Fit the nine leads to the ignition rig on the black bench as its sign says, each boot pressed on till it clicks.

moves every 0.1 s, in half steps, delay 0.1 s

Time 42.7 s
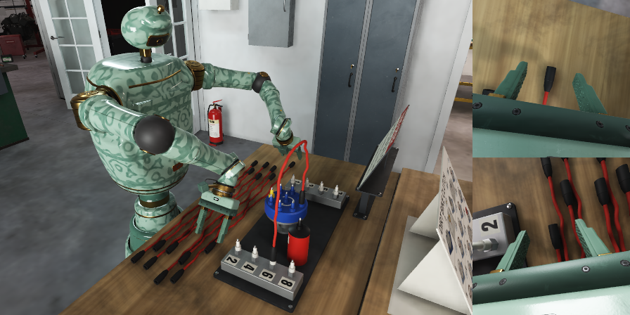C526 R478663439469582452416500554070e452574427 L559664571531582548584500446070e527592610

hold
R501518499500498500460 L501518499500502500460
R503536497500498500460 L504536496500502500460
R503544497500498500469e499544501 L504544496500500500475
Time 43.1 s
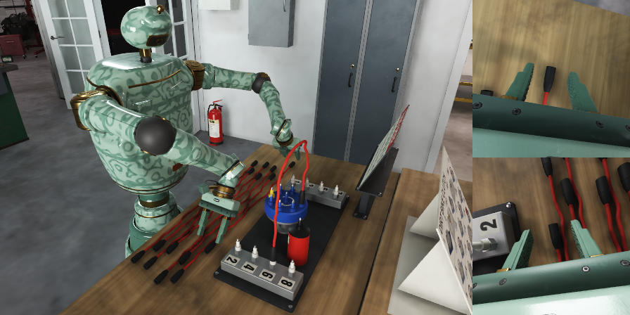C526 R478666439469582451415500553030e453577427 L559668571531582548584500446030e527594609

R503536497e493546496 L503536497
R504522496e493532496 L499520499
R510508493
R513498490
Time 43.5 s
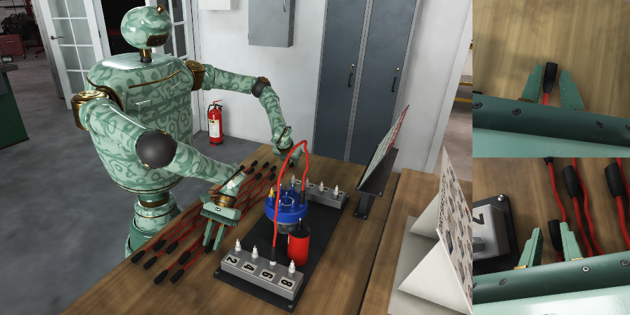C526 R480672438470582451415500553027e452584427 L560673571531582548584500446027e526596607

R512500492
R509500495 L499498501
R506502497 L499500501
R501510499 L500508500
